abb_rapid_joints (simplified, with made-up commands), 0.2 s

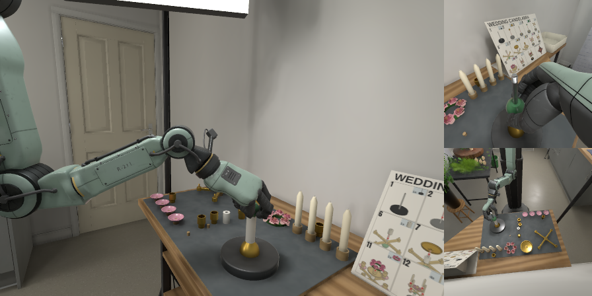R joints 26 1 113 -2 -66 52, 597 -212 1019, 51 25 -82, 41 -91 -2, 33, tips 20 29 149, 31 80 150, 8 81 150, -13 51 67. Torso joints 783. Base. Camera 211 -643 1277, 55 82 -18, 83 -55 3
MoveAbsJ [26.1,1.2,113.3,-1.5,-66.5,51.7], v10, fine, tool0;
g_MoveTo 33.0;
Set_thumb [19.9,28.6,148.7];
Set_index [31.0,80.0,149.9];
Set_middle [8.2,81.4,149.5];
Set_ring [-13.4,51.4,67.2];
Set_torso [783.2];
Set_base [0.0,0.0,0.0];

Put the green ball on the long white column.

MoveAbsJ [25.9,1.2,113.4,-1.8,-66.7,51.9], v10, fine, tool0;
g_MoveTo 18.5;
Set_thumb [19.9,33.1,147.7];
Set_index [30.5,77.5,149.4];
Set_middle [8.2,78.9,149.0];
Set_ring [-13.3,50.8,67.5];
